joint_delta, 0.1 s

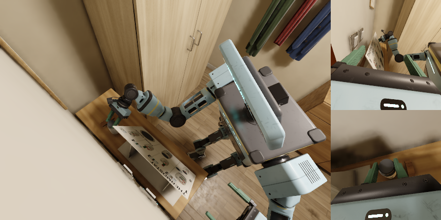R joints 76 -11 25 88 8 -96 137, 695 -250 121, 67 36 -65, 47 -88 0, 43. L joints 44 48 28 139 -68 67 -6, 362 235 337, 44 -89 -7, -90 -44 4, 110. Torso joints 420. Base. Camera 568 166 921, -19 -45 -87, -95 30 6

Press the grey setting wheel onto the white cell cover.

R497499501500501503498490
